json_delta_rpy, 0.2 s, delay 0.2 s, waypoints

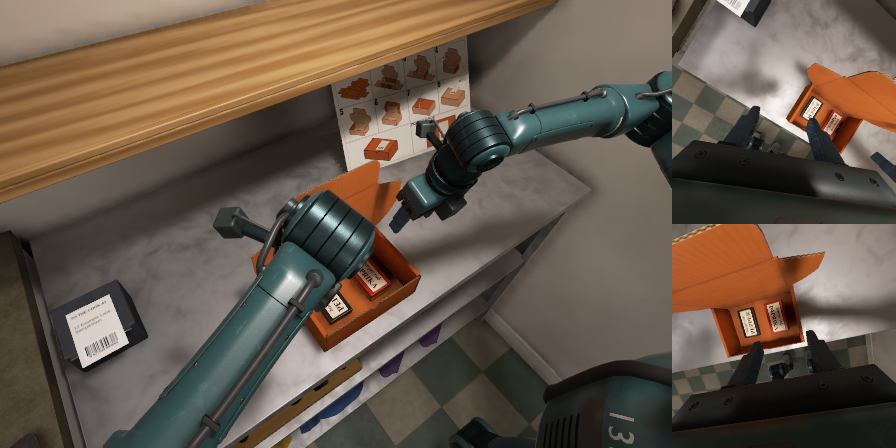R 471 -77 236, 26 4 -96, -4 -100 -6, 60. L 445 192 299, 36 7 -93, 32 -95 6, 65. Base. Camera 220 293 751, 48 -39 -79, -59 -81 4

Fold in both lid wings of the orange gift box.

{"right": {"position": {"x": 0.3, "y": 0.0, "z": -0.5}, "rotation": {"roll": 0.0, "pitch": 0.8, "yaw": -0.2}}, "left": {"position": {"x": 7.4, "y": -5.1, "z": -2.0}, "rotation": {"roll": -1.0, "pitch": 0.0, "yaw": -5.3}}, "base": {"forward": 0.5, "left": -0.3, "turn_left": 0.0}}
